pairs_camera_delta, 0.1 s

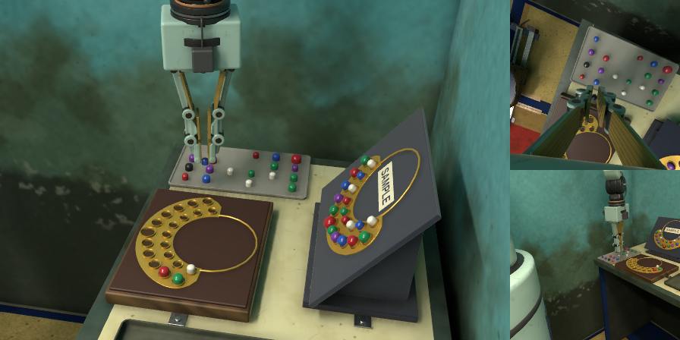R -87 -39 1054, -2 82 57, 99 -4 10, 10. Camera 639, 3 -83 -55

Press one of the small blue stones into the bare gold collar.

position x=-6 y=+32 z=-47 rotation rx=-0.8 ry=-0.2 rz=+0.4 grip=-10
